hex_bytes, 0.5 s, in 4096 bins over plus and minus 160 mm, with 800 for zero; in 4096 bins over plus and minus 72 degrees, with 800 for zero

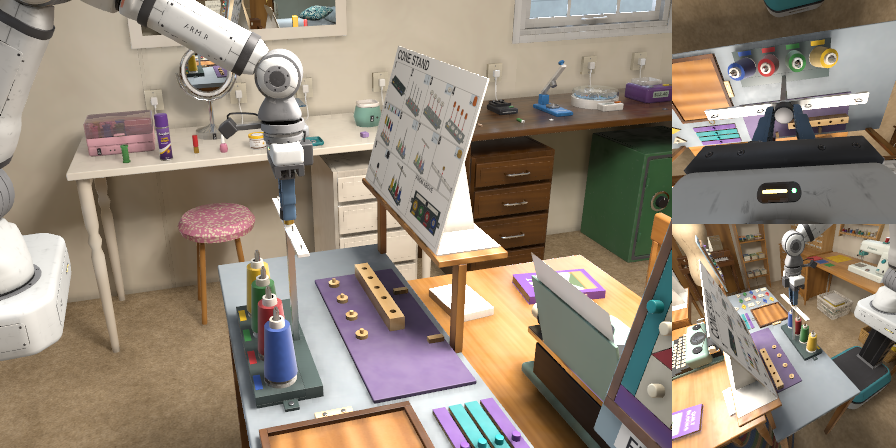R -94 393 1006, 0 100 0, -21 0 98, 27. Camera 671, -1 39 92, 100 3 0

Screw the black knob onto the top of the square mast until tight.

8008008008008017E19F0
